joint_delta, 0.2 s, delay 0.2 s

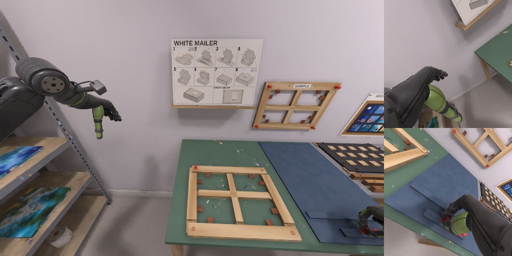R joints 93 109 -112 94 103 -35 -24, 323 -599 50, -1 0 -100, 100 0 -1, 1, tips 16 37 124, 23 54 125, 7 53 126, -10 42 57, -22 41 52. L joints 92 63 -59 102 75 -92 34, 502 329 338, 1 0 -100, -100 0 -1, 96, tips 15 12 123, 21 -106 124, 4 -106 125, -13 -107 122, -28 -104 102. Torso joints 401. Base. Camera 111 2 590, 84 4 -54, 5 -100 0

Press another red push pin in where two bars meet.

R463515566584390488661499t500510497i499496498m498493497r499501499l500500500 B500500500
